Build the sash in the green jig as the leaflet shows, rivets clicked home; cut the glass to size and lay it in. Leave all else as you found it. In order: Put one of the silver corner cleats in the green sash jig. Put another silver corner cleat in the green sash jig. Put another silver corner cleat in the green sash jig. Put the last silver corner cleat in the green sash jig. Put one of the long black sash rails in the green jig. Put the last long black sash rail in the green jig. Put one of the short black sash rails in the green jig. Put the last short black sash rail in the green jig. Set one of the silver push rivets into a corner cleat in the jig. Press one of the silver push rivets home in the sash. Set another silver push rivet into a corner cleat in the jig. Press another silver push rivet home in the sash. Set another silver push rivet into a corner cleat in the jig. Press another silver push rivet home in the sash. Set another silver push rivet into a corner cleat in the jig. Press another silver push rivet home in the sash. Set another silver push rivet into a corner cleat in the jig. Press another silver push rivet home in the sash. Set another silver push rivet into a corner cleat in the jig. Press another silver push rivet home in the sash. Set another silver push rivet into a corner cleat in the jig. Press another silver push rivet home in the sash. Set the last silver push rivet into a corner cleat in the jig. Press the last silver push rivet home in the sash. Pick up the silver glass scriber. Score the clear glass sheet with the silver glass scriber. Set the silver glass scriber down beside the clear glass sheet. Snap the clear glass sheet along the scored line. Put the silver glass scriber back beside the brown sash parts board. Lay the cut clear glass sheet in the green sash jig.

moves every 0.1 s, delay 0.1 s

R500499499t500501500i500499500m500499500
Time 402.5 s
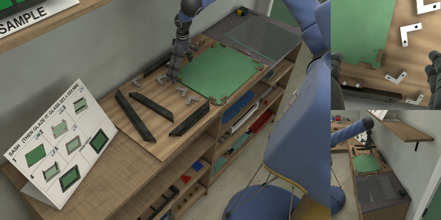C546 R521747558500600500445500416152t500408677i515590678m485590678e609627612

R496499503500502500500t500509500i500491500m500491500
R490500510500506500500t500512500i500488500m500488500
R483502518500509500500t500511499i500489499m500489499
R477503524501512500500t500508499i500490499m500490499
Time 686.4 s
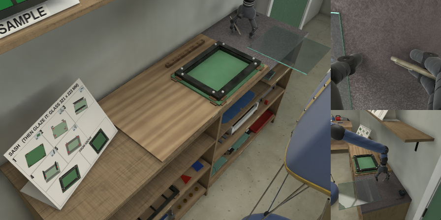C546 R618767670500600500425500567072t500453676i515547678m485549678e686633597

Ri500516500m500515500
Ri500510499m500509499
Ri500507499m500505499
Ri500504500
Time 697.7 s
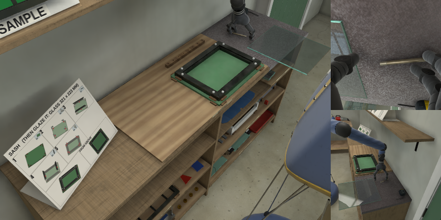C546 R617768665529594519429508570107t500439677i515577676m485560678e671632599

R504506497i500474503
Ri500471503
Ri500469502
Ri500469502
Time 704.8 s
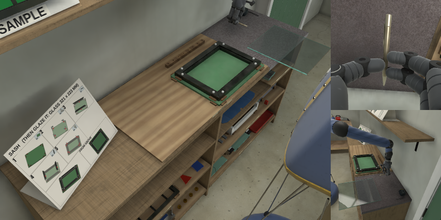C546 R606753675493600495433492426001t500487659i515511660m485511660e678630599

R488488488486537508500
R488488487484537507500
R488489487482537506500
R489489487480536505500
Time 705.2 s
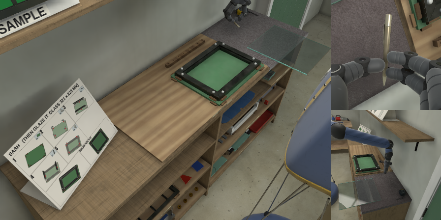C546 R599748669474595482406471484001t500487659i515511660m485511660e685634598

R489489487479535505500
R488489487477534503500
R488489487475532502500e495512499
R486490486474531502500e496513500
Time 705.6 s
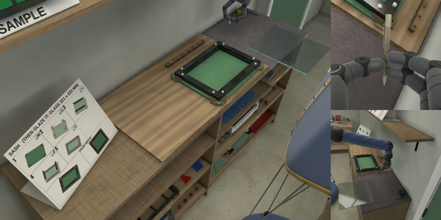C546 R593743664457585471415472544001t500487659i515511660m485511660e688638597

R485490486474528503500
R482493484475521506500
R478498482477514510500
R475500481480509514500e492526499
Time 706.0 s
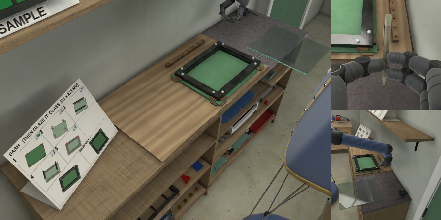C546 R586740659442572462437490577001t500487659i515511660m485511660e690643596

R473502482484504517500e490528497
R472503481488501519500
R471505480490500520500
R472505481490500520500t500507496i500493495m500493496
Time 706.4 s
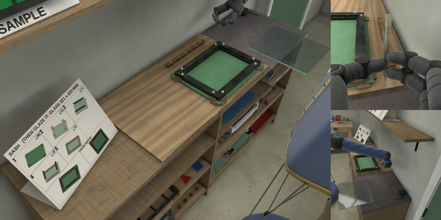C546 R572740651424543451444496583001t500487658i515511660m485511660e688658594

R471505481491500520500
R473510484492500519500
R476518490494500515500
R481520494496500510500
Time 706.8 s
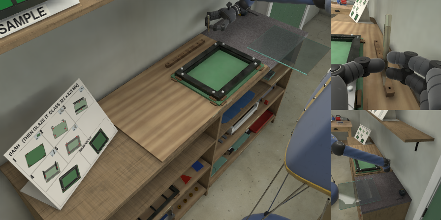C546 R560743645417515446445492583001t500487658i515511660m485511660e678675591

R489515497498501505500
R496507499500501502500
R500501498
hold
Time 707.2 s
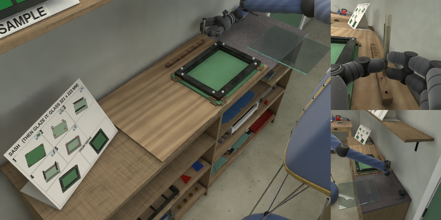C546 R556749645416508446446491583001t500487658i515511660m485511660e672679590

hold
hold
hold
R500498498
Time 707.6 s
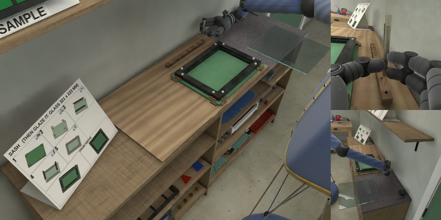C546 R555750645416508446446491583001t500487658i515511660m485511660e672680590

R500499497
hold
R500498497
hold
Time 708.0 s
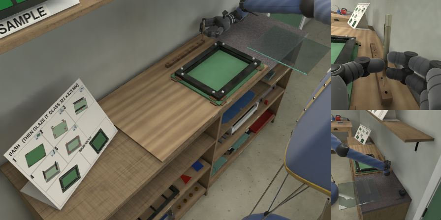C546 R555750645416508446446491583001t500487658i515511660m485511660e671680590

hold
R501499501e488501500
R501499504e484501500
R500501503e483503499
R499503499
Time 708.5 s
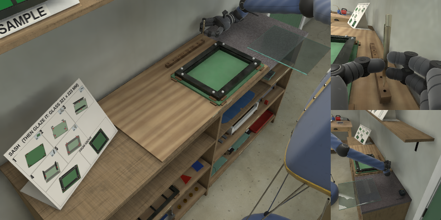C546 R555750646416508446446490583001t500487658i515511660m485511660e670679590

R498503496
R498502496
R499502496
R499503496
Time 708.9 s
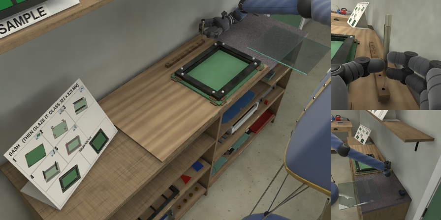C546 R554752646416508446446491583001t500487658i515511660m485511660e668680590

R500504497
R502506498
R503508499
R502509499
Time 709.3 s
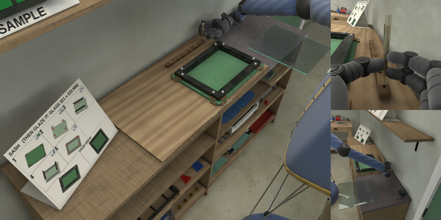C546 R555755646416508446446490583001t500487658i515511660m485511660e666682589

R501504498t500507497m500492495
R501500497
hold
hold
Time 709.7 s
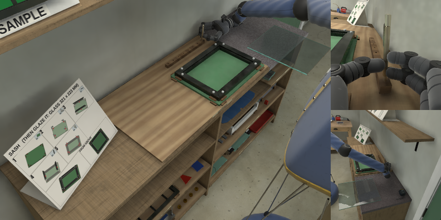C546 R555757647416508446446490583001t500487659i515511660m485511660e664683589

Rt500503498i500496497m500495497
Rt500499500i500499500m500499500
Rt500498500i500501500m500501500
Rt500497500i500503500m500503500
